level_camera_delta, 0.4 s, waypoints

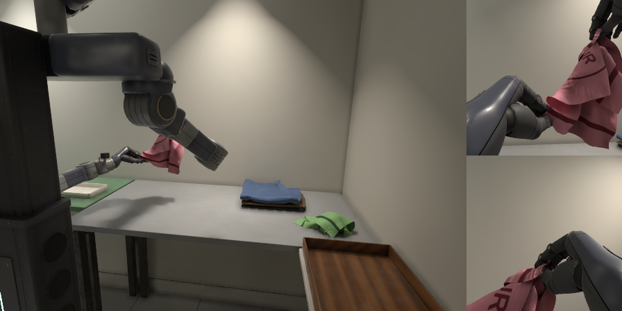R -289 94 1190, 13 71 69, 14 -71 69, 0, tips 16 49 121, 24 57 125, 4 55 125, -12 51 122, -28 52 110. L -414 271 1175, 82 34 45, 10 69 -71, 0, tips 14 -41 124, 22 -49 125, 6 -47 125, -13 -47 122, -28 -49 109. Base. Camera 1259, 0 21 98, 100 -2 0

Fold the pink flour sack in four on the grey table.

R507512496500493501500t504525485i496480491m500491495r500501500l500500500 L497473503518511526501t506463479i496522489m499510494r500500500l500500500 B500500500
